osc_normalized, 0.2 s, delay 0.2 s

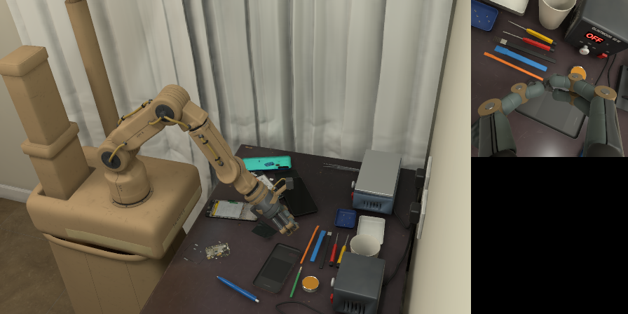R 511 33 856, 67 5 -74, 35 -90 25, 7, tips 0 -13 109, 10 7 110, -10 9 109. Camera 775 -833 1788, -34 72 -61, 93 36 -9

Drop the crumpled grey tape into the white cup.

[0.252, 0.054, 0.011, 0.170, -0.157, -0.103, 1.00, 0.000, 0.000, 0.000, 0.000, 0.000, 0.000, 0.000, 0.000, 0.000]
